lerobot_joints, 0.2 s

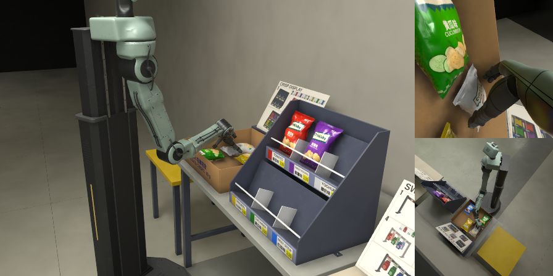R joints -81 15 87 33 -50 -89, 96 671 818, 25 63 -74, -85 51 14, 110, tips 19 -8 149, 31 120 150, 8 120 150, -13 49 79. Torso joints 620. Base. Camera 1146 -1014 1562, -56 76 -33, 81 59 -1
{"j1.pos": -81.4, "j2.pos": 14.6, "j3.pos": 87.1, "j4.pos": 33.5, "j5.pos": -50.4, "j6.pos": -88.6, "grip.pos": 95, "thumb_x.pos": 19.2, "thumb_y.pos": -8.4, "thumb_z.pos": 148.7, "index_x.pos": 30.5, "index_y.pos": 120.3, "index_z.pos": 149.7, "middle_x.pos": 8.3, "middle_y.pos": 120.5, "middle_z.pos": 149.9, "ring_x.pos": -13.1, "ring_y.pos": 48.8, "ring_z.pos": 79.4, "t1.pos": 620.3, "forward.pos": 0.0, "left.pos": 0.0, "turn_left.pos": 0.0}

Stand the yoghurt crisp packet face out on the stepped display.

{"j1.pos": -81.1, "j2.pos": 15.8, "j3.pos": 81.6, "j4.pos": 36.1, "j5.pos": -47.1, "j6.pos": -92.4, "grip.pos": 96, "thumb_x.pos": 19.3, "thumb_y.pos": -8.8, "thumb_z.pos": 148.2, "index_x.pos": 30.4, "index_y.pos": 120.4, "index_z.pos": 149.5, "middle_x.pos": 8.3, "middle_y.pos": 120.6, "middle_z.pos": 149.8, "ring_x.pos": -13.1, "ring_y.pos": 48.8, "ring_z.pos": 78.6, "t1.pos": 620.3, "forward.pos": -0.1, "left.pos": 0.0, "turn_left.pos": 0.0}
